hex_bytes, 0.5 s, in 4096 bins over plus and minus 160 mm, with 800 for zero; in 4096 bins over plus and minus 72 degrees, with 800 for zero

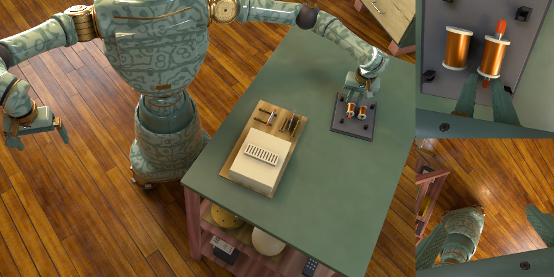R -443 864 551, 0 100 0, -98 0 -19, 110. L 553 1092 885, 1 100 -1, -95 1 32, 21. Base. Camera 2014, 1 84 55, 100 -1 0

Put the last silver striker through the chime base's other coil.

8008008008008008000008148266B7800800800CF5800800800
